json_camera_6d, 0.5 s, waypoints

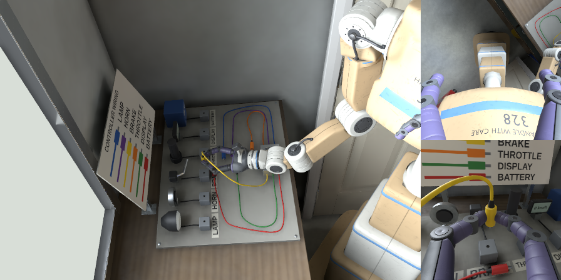R -14 64 1353, -94 1 34, 20 -80 57, 8, tips 0 -13 145, 0 12 146. L 420 21 747, 11 61 79, -77 -45 45, 126, tips 0 75 146, 0 -74 147. Base. Camera 2090, -10 -61 -79
{"right": {"position": [-0.014, 0.064, 1.353], "rotation": [-0.280, -0.601, -0.749, 0.202, -0.799, 0.566], "gripper": 0.008, "thumb": [0.000, -0.013, 0.145], "index": [0.000, 0.012, 0.146]}, "left": {"position": [0.420, 0.021, 0.747], "rotation": [-0.625, 0.655, -0.424, -0.773, -0.446, 0.451], "gripper": 0.126, "thumb": [0.000, 0.075, 0.146], "index": [0.000, -0.074, 0.147]}, "base": [0.000, 0.000, 0.000]}

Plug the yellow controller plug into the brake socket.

{"right": {"position": [-0.017, 0.085, 1.383], "rotation": [-0.268, -0.626, -0.733, 0.242, -0.780, 0.578], "gripper": 0.000, "thumb": [0.000, -0.006, 0.143], "index": [0.000, 0.000, 0.141]}, "left": {"position": [0.420, 0.020, 0.748], "rotation": [-0.625, 0.655, -0.425, -0.773, -0.446, 0.450], "gripper": 0.126, "thumb": [0.000, 0.075, 0.146], "index": [0.000, -0.074, 0.147]}, "base": [0.000, 0.000, 0.001]}
